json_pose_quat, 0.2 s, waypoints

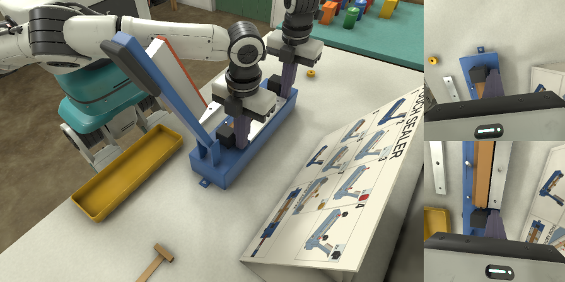R 546 48 886, 0 0 -100, 100 7 0, 0. L 529 274 886, 0 0 -100, 100 8 0, 0. Camera 804 -300 1385, -48 46 -75, 74 67 -6
{"right": {"position": [0.546, 0.048, 0.886], "rotation": [0.000, 0.681, 0.732, 0.002], "gripper": 0.000}, "left": {"position": [0.529, 0.274, 0.886], "rotation": [0.000, -0.680, -0.733, -0.002], "gripper": 0.000}}

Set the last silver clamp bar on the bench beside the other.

{"right": {"position": [0.546, 0.053, 0.885]}, "left": {"position": [0.529, 0.269, 0.885]}}
